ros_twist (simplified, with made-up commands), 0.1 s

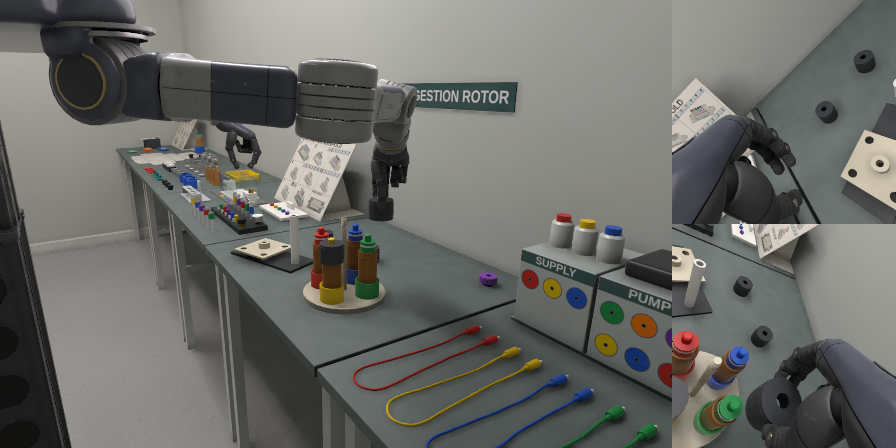R 582 -118 1010, 0 0 -100, 56 83 0, 44, tips 15 18 124, 25 77 126, 6 77 125, -10 42 56, -22 42 51. L 453 379 1032, 0 0 -100, -99 15 0, 23, tips 15 -28 124, 24 -66 125, 6 -66 125, -10 -40 66, -22 -39 60. Base. Camera 27 -891 1245, 48 83 -29, 87 -50 -1

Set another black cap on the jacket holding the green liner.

right_twist: {linear: {x: -0.057, y: 0.029, z: -0.089}, angular: {x: 0.04, y: 0.02, z: 0.39}}
right_gripper: {position: 0.029}
right_thumb: {thumb_x: 0.000, thumb_y: 0.000, thumb_z: 0.000}
right_index: {index_x: 0.000, index_y: 0.000, index_z: 0.000}
right_middle: {middle_x: 0.000, middle_y: 0.000, middle_z: 0.000}
right_ring: {ring_x: 0.000, ring_y: 0.000, ring_z: 0.000}
right_little: {little_x: 0.000, little_y: 0.000, little_z: 0.000}
left_twist: {linear: {x: 0.000, y: 0.000, z: 0.000}, angular: {x: 0.00, y: 0.00, z: 0.00}}
left_gripper: {position: 0.023}
left_thumb: {thumb_x: 0.000, thumb_y: 0.000, thumb_z: 0.000}
left_index: {index_x: 0.000, index_y: 0.000, index_z: 0.000}
left_middle: {middle_x: 0.000, middle_y: 0.000, middle_z: 0.000}
left_ring: {ring_x: 0.000, ring_y: 0.000, ring_z: 0.000}
left_little: {little_x: 0.000, little_y: 0.000, little_z: 0.000}
cmd_vel: {linear: {x: 0.000, y: 0.000}, angular: {z: 0.00}}
